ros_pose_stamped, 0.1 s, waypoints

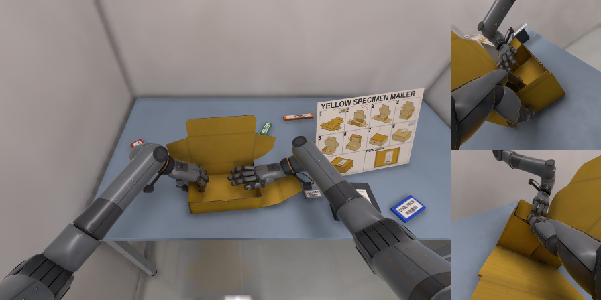R 520 -106 789, -19 37 -91, 6 93 36, 27, tips 53 105 74, 33 143 96, 6 153 102, -22 144 93. L 513 113 818, 1 -9 -100, -11 99 -9, 27, tips 17 -26 122, 26 -69 124, 6 -71 123, -15 -73 121. Base. Head 0 50. Camera 123 2 1493, 65 0 -76, 0 -100 0
right_pose: {position: {x: 0.5196, y: -0.1063, z: 0.7892}, orientation: {x: -0.014, y: -0.977, z: -0.187, w: 0.098}}
right_gripper: {position: 0.0267}
right_thumb: {thumb_x: 0.0530, thumb_y: 0.1047, thumb_z: 0.0738}
right_index: {index_x: 0.0334, index_y: 0.1429, index_z: 0.0961}
right_middle: {middle_x: 0.0056, middle_y: 0.1528, middle_z: 0.1017}
right_ring: {ring_x: -0.0220, ring_y: 0.1444, ring_z: 0.0929}
left_pose: {position: {x: 0.5134, y: 0.1133, z: 0.8180}, orientation: {x: -0.056, y: 0.997, z: -0.047, w: 0.005}}
left_gripper: {position: 0.0275}
left_thumb: {thumb_x: 0.0167, thumb_y: -0.0263, thumb_z: 0.1222}
left_index: {index_x: 0.0256, index_y: -0.0695, index_z: 0.1239}
left_middle: {middle_x: 0.0056, middle_y: -0.0710, middle_z: 0.1235}
left_ring: {ring_x: -0.0150, ring_y: -0.0734, ring_z: 0.1208}
base: {forward: 0.0000, left: 0.0000, turn_left: 0.000}
head: {pan: 0.001, tilt: 0.872}

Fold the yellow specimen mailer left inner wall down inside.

right_pose: {position: {x: 0.5189, y: -0.1070, z: 0.7794}, orientation: {x: -0.016, y: -0.977, z: -0.185, w: 0.102}}
right_gripper: {position: 0.0276}
right_thumb: {thumb_x: 0.0513, thumb_y: 0.1051, thumb_z: 0.0741}
right_index: {index_x: 0.0329, index_y: 0.1426, index_z: 0.0970}
right_middle: {middle_x: 0.0056, middle_y: 0.1527, middle_z: 0.1017}
right_ring: {ring_x: -0.0217, ring_y: 0.1453, ring_z: 0.0932}
left_pose: {position: {x: 0.5152, y: 0.1155, z: 0.8124}, orientation: {x: -0.056, y: 0.998, z: -0.012, w: 0.002}}
left_gripper: {position: 0.0074}
left_thumb: {thumb_x: 0.0178, thumb_y: -0.0456, thumb_z: 0.1175}
left_index: {index_x: 0.0245, index_y: -0.0572, index_z: 0.1214}
left_middle: {middle_x: 0.0056, middle_y: -0.0654, middle_z: 0.1227}
left_ring: {ring_x: -0.0148, ring_y: -0.0687, ring_z: 0.1208}
base: {forward: -0.0001, left: 0.0000, turn_left: -0.001}
head: {pan: -0.007, tilt: 0.872}
